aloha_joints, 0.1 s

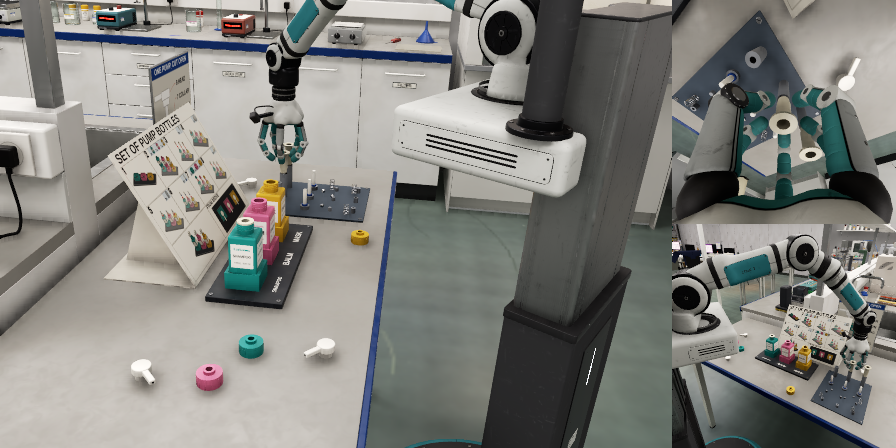R joints 10 66 67 0 47 46, 711 -116 116, 0 0 -100, 56 -83 0, 44, tips 0 -30 146, 28 -10 147, 18 25 147, -17 24 147, -28 -9 146. Torso joints 868. Base. Camera -357 1007 633, 56 -71 -42, -77 -63 4
[0.177, 1.150, 1.177, -0.001, 0.814, 0.805, 0.28, 0.000, -0.030, 0.146, 0.028, -0.010, 0.147, 0.018, 0.025, 0.147, -0.017, 0.024, 0.147, -0.028, -0.009, 0.146, 0.868, 0.000, 0.000, 0.000]

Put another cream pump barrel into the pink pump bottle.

[0.177, 1.156, 1.175, -0.001, 0.807, 0.805, 0.28, 0.000, -0.029, 0.146, 0.028, -0.010, 0.147, 0.018, 0.024, 0.147, -0.018, 0.024, 0.146, -0.029, -0.010, 0.146, 0.868, 0.000, 0.000, 0.000]
